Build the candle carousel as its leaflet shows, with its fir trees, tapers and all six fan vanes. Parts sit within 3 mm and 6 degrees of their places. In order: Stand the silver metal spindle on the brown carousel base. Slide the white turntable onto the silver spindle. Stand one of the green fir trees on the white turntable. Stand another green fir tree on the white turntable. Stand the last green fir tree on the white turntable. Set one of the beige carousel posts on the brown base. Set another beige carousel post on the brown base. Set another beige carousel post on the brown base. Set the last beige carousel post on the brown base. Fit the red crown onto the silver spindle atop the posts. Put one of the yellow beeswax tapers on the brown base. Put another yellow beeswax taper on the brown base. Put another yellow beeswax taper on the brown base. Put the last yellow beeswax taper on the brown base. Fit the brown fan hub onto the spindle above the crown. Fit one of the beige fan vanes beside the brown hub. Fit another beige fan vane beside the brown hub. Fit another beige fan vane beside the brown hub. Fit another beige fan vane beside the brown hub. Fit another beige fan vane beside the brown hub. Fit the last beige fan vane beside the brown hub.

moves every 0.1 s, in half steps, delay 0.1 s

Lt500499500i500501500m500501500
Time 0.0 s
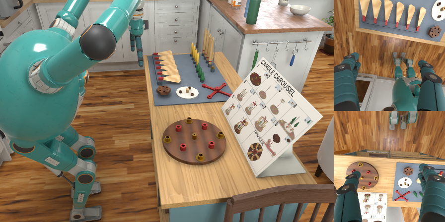C536 R470603487499600500476500597126t500425646i512574647m488574647e452563417 L457598593501600500525500403126t500575645i512426647m488426647e394562626

R499500493 L502500496t500491500i500509500m500509500
R498500483500500497500 L505500490t500488500i500512500m500512500
R497500462502500493500 L511500476t500489500i500511500m500511500
R495500436503500489500 L520500463t500492500i500511500m500511500
R492500415503500486500 L528500447t500494500i500511500m500511500
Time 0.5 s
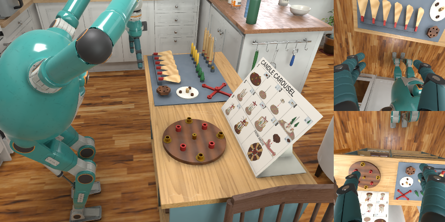C536 R469603479504600501476500597126t500425646i512574647m488574647e448566409 L460598589500600500525500403103t500561646i512441647m488441647e397561623

R491500402503500483500 L531500436t500494500i500511500m500511500
R491500396505500482500 L529500437t500494500i500511500m500511500
R490500395503500483500 L526500446t500493500i500511500m500511500e534482460
R490500395503500483500 L520500460500500500500t500492500i500511500m500511500
R490500395503500483500 L512500475t500492500i500512500m500512500
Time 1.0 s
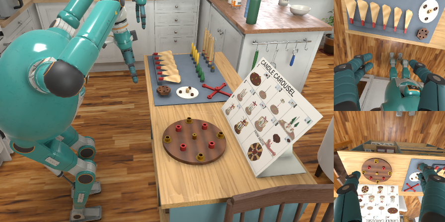C536 R467603448522597506476499597126t500425646i512574647m488574647e431579386 L467598573500600500525500403073t500550646i512460647m488460647e407557614

R491500402502500485500 L508502488t500491500i500512500m500512500
R493500413502500485500 Lt500491500i500512500m500512500
R496500433500500489500e437536471 Lt500491500i500512500m500512500
R496500457502502493500 Lt500489500i500512500m500512500
R498500477 Lt500488500i500506500m500506500
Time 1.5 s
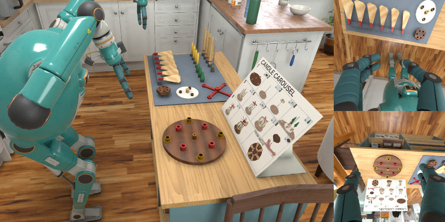C536 R465604431532594508476500597126t500425646i512574647m488574647e413591375 L468598572500600500525500403044t500537646i512476647m488476647e408557612

Lt500487499i500505499m500505499
Lt500487499
Lt500492498i500508498m500508498
Lt500497500i500501500m500501500
R500496500e492490500 L499494499501500499500t500493498i500504499m500504499e506506503
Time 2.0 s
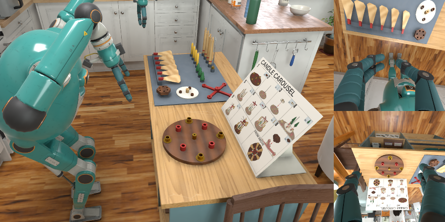C536 R465603430532594508477500597126t500425646i512574647m488574647e412592375 L468598572500600500525500403021t500521645i512483646m488483646e408557613

R497482500500500497500e470462500 L497478497t500500501i500498501m500498501e522520512
R497464500e450430499 L496462498501500499500t500500501i500498501m500498501e532524517
R497454500e445410502 L499454501e531516510
R500462500e450412505 L500462503e530512503
R503478500e460430507 L503480500e527520500
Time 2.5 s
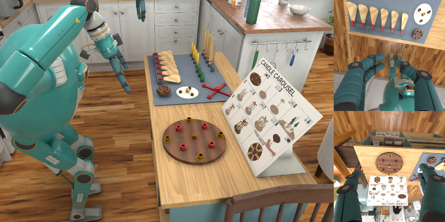C536 R465594429534594508477500597126t500425646i512574647m488574647e401574376 L467588572502600501525501403022t500520646i512482647m488482647e415561615

R504498502500498503500e473456509 L506502500500500503500e520522498
Re487482507
L501502501
hold
hold
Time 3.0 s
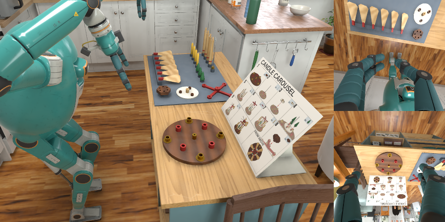C536 R465594430532594508476500597126t500425646i512574647m488574647e397569377 L468589572500600501525501403022t500520646i512481647m488481647e417564615

B502500498
B511501489
B526503475
B540504461
B548504455
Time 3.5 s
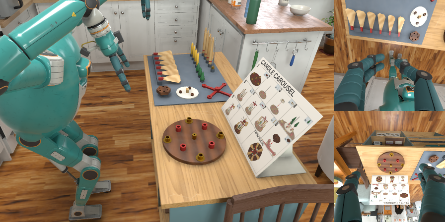C536 R468594426533594506483500598126t500425646i512574647m488574647e398569378 L481588568501600501518501402022t500520646i512481647m488481647e434564614

R508502500 B546504457
R500500497 B535503467
B517502482
hold
hold
